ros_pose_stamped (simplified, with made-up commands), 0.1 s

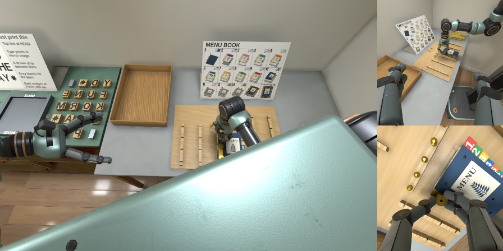R 349 -282 74, 0 0 -100, -98 -22 0, 13, tips 0 -15 144, 12 15 146, -12 15 146. L 381 144 355, 0 -87 -50, -100 0 0, 126, tips 0 75 145, 12 -74 147, -12 -74 147. Base. Camera 110 -22 816, 41 -17 -90, -37 -93 0
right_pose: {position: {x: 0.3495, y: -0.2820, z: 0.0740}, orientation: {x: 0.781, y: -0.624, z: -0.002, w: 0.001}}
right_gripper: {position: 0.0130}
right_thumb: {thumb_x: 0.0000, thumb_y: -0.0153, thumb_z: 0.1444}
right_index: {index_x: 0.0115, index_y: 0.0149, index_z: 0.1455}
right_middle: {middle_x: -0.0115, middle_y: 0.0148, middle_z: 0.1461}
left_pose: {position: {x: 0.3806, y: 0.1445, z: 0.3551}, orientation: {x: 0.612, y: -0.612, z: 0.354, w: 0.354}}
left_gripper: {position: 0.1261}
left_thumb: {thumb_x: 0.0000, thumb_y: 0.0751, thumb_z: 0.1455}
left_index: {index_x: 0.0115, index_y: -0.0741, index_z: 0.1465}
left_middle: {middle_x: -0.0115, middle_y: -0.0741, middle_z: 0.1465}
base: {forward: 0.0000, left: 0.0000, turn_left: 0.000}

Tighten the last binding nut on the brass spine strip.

right_pose: {position: {x: 0.3491, y: -0.2822, z: 0.0754}, orientation: {x: 0.783, y: -0.622, z: -0.001, w: 0.000}}
right_gripper: {position: 0.0004}
right_thumb: {thumb_x: 0.0000, thumb_y: -0.0033, thumb_z: 0.1394}
right_index: {index_x: 0.0115, index_y: 0.0059, index_z: 0.1425}
right_middle: {middle_x: -0.0115, middle_y: 0.0048, middle_z: 0.1421}
left_pose: {position: {x: 0.3807, y: 0.1442, z: 0.3551}, orientation: {x: 0.612, y: -0.613, z: 0.354, w: 0.354}}
left_thumb: {thumb_x: 0.0000, thumb_y: 0.0752, thumb_z: 0.1454}
base: {forward: 0.0000, left: 0.0001, turn_left: 0.000}
